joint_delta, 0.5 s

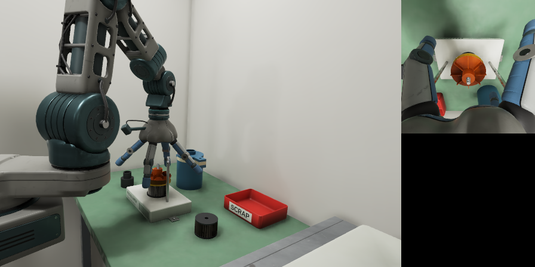R joints 42 -57 3 133 0 43 -14, 448 -37 107, 0 0 -100, 87 50 0, 160, tips 0 -93 157, 124 0 138, 0 93 158, -124 0 138. Torso joints 580. Base. Camera -60 -621 375, 75 63 -19, 65 -76 5

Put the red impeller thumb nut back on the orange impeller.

R491511426436500638493486t500512500i500500500m500488500r500500500 B500500500
